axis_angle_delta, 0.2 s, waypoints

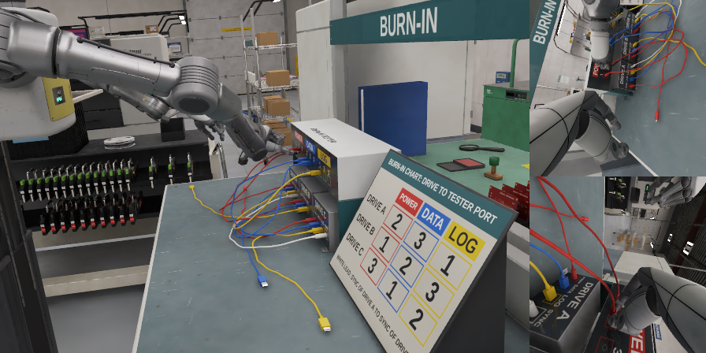R 735 231 181, 87 9 -48, -8 100 5, 1, tips 16 36 135, 18 58 135, 7 49 68, -11 46 60. L 509 462 206, 35 45 -82, -80 60 0, 15, tips 15 -29 135, 16 -73 136, 7 -47 80, -11 -44 71. Base. Camera 458 -1206 523, 12 95 -28, 99 -15 -7

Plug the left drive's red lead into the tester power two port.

right position: 0.3 0.0 0.0; rotation: 0.49 -0.85 0.19 0.1; gripper: 0.0; thumb: -0.3 4.0 -1.9; index: 0.6 -3.7 -2.2; middle: 0.0 -0.1 0.1; ring: 0.0 0.0 0.0
left position: 0.0 0.0 0.0; gripper: 1.5; thumb: 0.0 0.0 0.0; index: 0.0 0.0 0.0; middle: 0.0 0.0 0.0; ring: 0.0 0.0 -0.1
base: 0.0 0.0 0.0
